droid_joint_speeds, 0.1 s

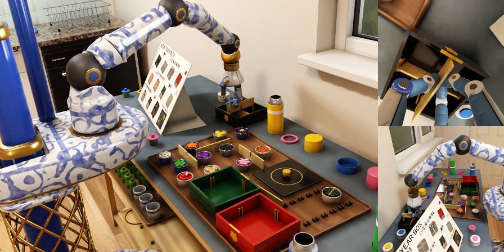R joints -8 63 10 65 -12 52 -75, 642 136 73, 2 -1 -100, -9 100 -1, 0, tips 0 -9 145, 4 4 145, -6 4 145. Torso joints 555. Base. Camera -178 -1157 725, 39 81 -43, 88 -46 -8

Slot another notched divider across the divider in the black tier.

[-0.02, 0.09, -0.01, -0.05, -0.01, -0.05, 0.02, 0.76, 0.000, 0.000, 0.000, 0.000, 0.000, 0.000, 0.000, 0.000, 0.000, 0.000, 0.000, 0.000, 0.00]
